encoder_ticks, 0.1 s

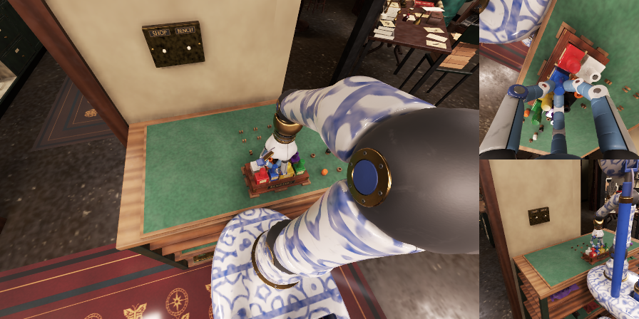R joints -2 -10 -17 136 -4 53 -12, 311 -74 129, 0 0 -100, 100 -1 0, 14, tips 0 -15 145, 13 8 145, -12 6 145. Torso joints 524. Base. Head -15 55. Camera 9 132 662, 55 -15 -82, -26 -97 0
2020,1938,1853,3598,2007,2653,1914,14,0,-15,145,13,8,145,-12,6,145,524,0,0,2048,1877,2674

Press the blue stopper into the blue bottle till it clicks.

2020,1939,1853,3598,2007,2653,1914,17,0,5,133,-11,-6,127,13,-8,126,524,0,0,2048,1878,2674
